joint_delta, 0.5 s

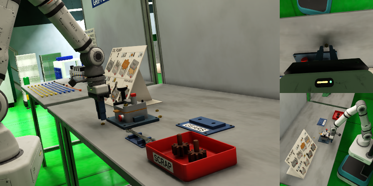R joints -33 18 128 0 34 17, 397 215 33, 0 0 -100, -26 96 0, 20. Torso joints 442. Camera 355 -971 301, 16 97 -17, 97 -18 -13

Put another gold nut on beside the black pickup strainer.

R499518510500471501500
